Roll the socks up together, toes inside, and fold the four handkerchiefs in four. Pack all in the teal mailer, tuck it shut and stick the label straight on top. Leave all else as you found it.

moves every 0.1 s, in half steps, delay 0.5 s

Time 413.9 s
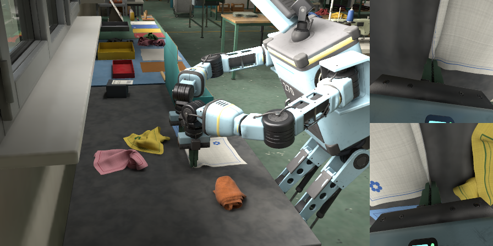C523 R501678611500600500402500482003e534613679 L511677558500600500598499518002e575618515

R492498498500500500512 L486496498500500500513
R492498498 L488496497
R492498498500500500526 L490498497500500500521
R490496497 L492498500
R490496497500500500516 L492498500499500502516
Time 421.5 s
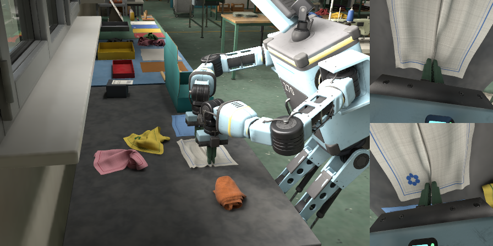C523 R518678613500600500402500479005e534615687 L528678566500600500598500522003e580622509

hold
R500508500500500500495 L500506500
hold
hold
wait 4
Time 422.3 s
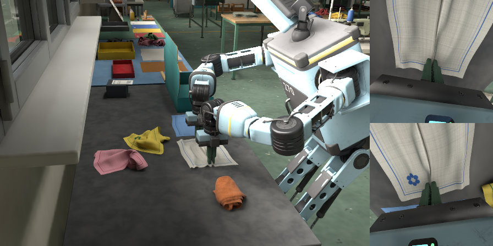C523 R518678613500600500402500479003e534615687 L528678566500600500598500522003e580622509

R499506502
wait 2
R500490500 L500490500500502500500
R500474500500502500500 L498474499
R498462499500502500500 L496462499
R498462501 L498460499500502500500
R498462501501502498500 L498462499
R500462500 L498462499
R498462499 L498462499
R498462499 L496462499498502499500
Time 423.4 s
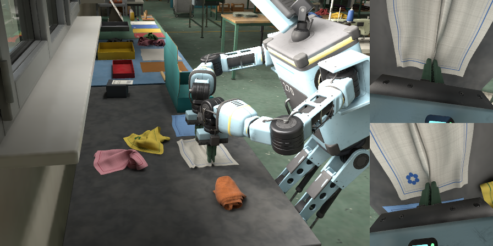C523 R518675613500600500402500479003e534613688 L528674566500600500598500521003e580620509

R494462498500502500500 L492462500
R488464499 L488464499501502498500
R486466498 L482464497
R487466496 L484466497500502500500
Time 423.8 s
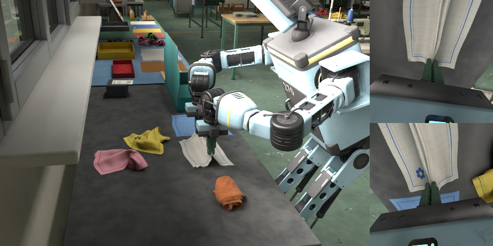C523 R518667613500600500402500480003e533610688 L528667566500600500598500520003e579617509

R486464498500502500500e498474493 L484466497
R486466498 L484466497
R486466498 L482464497
R488468499 L484468497
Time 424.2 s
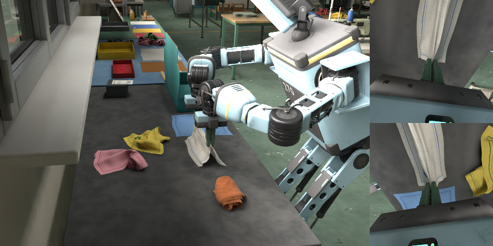C523 R516659613500600500402500481003e533606687 L526658566500600500598500519003e577613509

R492478498 L490480497
L498494499500502500500
hold
hold
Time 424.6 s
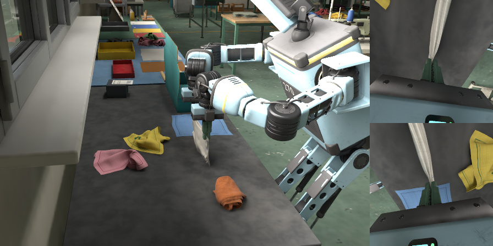C523 R513651612500600500402500482003e532602686 L523651565500600500598500518003e575610511

hold
L500500500
hold
hold
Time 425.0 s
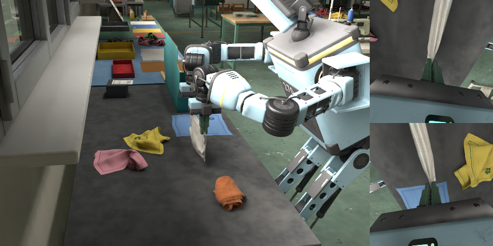C523 R512647612501600500402501482003e532599685 L521646565500600500598500518003e574607512

hold
R496512501 L494512498
R490524499 L490522499
R488530499501502502500 L488528499500498500500e499506502
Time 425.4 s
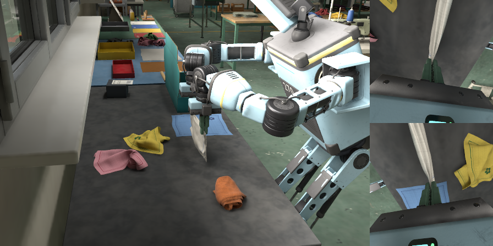C523 R512647612500600500402500482003e532599685 L521646565500600500598500517003e574607512

R492526498 L492528498499498502500
R506522502499500504500 L506522500499500504500
R520518504499500504500 L522518504499500504500
R527516506498500506500 L527516506498500506500
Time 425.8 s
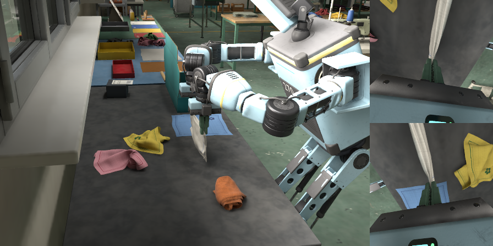C523 R511649612501600500402501482003e532601685 L520648564500600500598500517003e574608512

R530516505498500506500 L528516504500500506500
R532516505497500510500 L532516505499500510500
R534518506498500514500e501502519 L534518506498500514500
R536518506497500516500e501502519 L536518506497500516500
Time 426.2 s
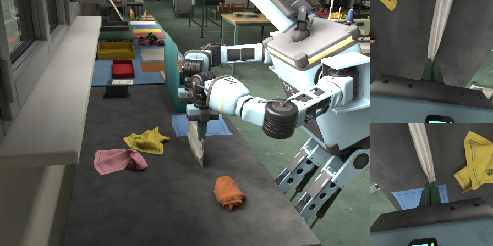C523 R511654612498600500402498483003e532603686 L520653564498600500598502518003e575610511

R534518506497500516500e500504513 L536518506497500516500
R534520506497500516500 L535520508497500516500
R532520505497500516500 L532522505497500516500
R532522505497500518500 L532524505497500518500
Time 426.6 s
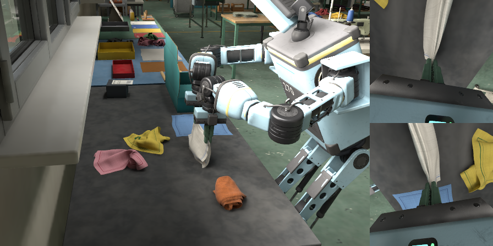C523 R517657613493600499402493483003e532605689 L525656566493600499598507518003e578612508

R532524505497500518500 L532524505497500518500
R530524505497498518500 L529524506495500517500
R528524504497500518500 L526524505495500517500
R526526505497500518500 L526526505497500518500
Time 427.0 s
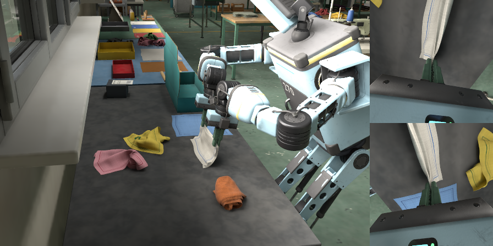C523 R525662614479598497404479483003e533607692 L534661567479598496596521518003e585616503

R524524505497500518500 L524524505497500518500
R520520504497500516500 L520520504497500516500e512512495
R516516503499500512500 L516514503499500512500
R514514502499500510500 L514514502499500510500
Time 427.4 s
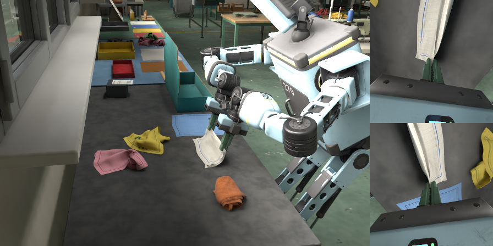C523 R531666615468595495407468483003e533609693 L540666568468595494593532517003e588619501

R514512502497500510500 L514514502497500510500
R514514502497500510500 L512512501497500510500
R512512501500500508500 L512512503498500508500
R508508502500500506500 L508508502498500506500
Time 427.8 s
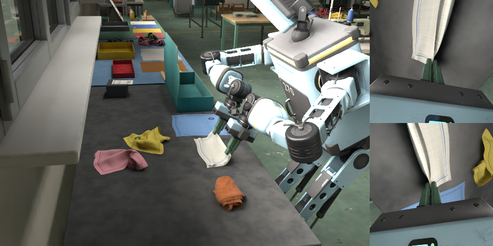C523 R536672616455589493412454484003e534613691 L545671569455589492587546516003e591623500

R502502501499500502500
hold
hold
R500496500500500500511 L500496500500500500511
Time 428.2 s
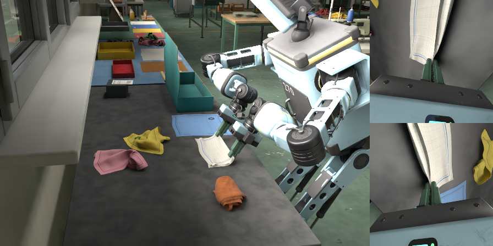C523 R540675617449586491416448485003e534616689 L548674570449586490584552516003e593626500

R500494500500500500524 L500492500500500500524
R500492500 L502492501
R502492501500500500515 L502492501500500500519
R502492501 L502492499
